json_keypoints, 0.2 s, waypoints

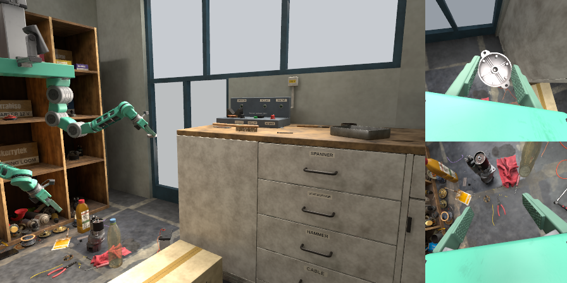R 335 -41 424, -6 57 -82, 100 -2 -9, 104. L 504 558 760, 31 62 -72, 89 -46 -1, 63. Base. Camera 1808 -751 988, -53 84 -15, 85 53 -1
{"right": {"points": [342.1, -109.5, 522.8, 273.4, -39.8, 429.7, 396.9, -42.7, 419.0]}, "left": {"points": [466.7, 483.7, 846.4, 541.0, 539.0, 759.6, 467.3, 576.9, 760.2]}, "base": [0.0, 0.0, 0.000]}

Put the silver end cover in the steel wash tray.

{"right": {"points": [342.3, -109.2, 522.8, 273.5, -39.5, 429.7, 397.0, -42.4, 418.9]}, "left": {"points": [495.3, 515.1, 890.8, 563.3, 575.6, 804.7, 498.2, 606.3, 804.9]}, "base": [-0.2, 0.0, 0.000]}
